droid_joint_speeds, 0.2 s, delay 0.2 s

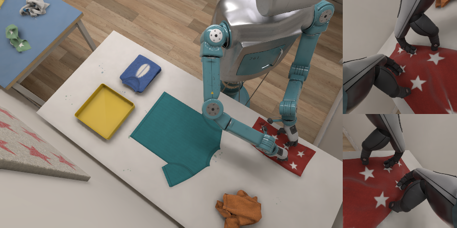R joints 69 19 -80 68 72 -44 -12, 572 -31 17, 0 0 -100, 54 84 0, 51, tips 15 14 124, 21 80 126, 4 80 126. L joints 31 1 -42 94 -15 -92 56, 507 55 17, 0 0 -100, -95 -30 0, 51, tips 15 -14 124, 21 -79 126, 4 -80 125. Torso joints 307. Base. Camera 642 -541 1196, -34 5 -94, 26 97 -5

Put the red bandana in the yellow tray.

[-0.02, -0.02, 0.00, -0.04, 0.01, 0.02, -0.04, 0.47, 0.000, 0.000, 0.000, 0.000, 0.000, 0.000, 0.000, 0.000, 0.000, 0.00, 0.00, 0.00, -0.03, 0.00, 0.03, 0.01, 0.47, 0.000, 0.000, 0.000, 0.000, 0.000, 0.000, 0.000, 0.000, 0.000, -0.001, 0.000, 0.000, 0.00]
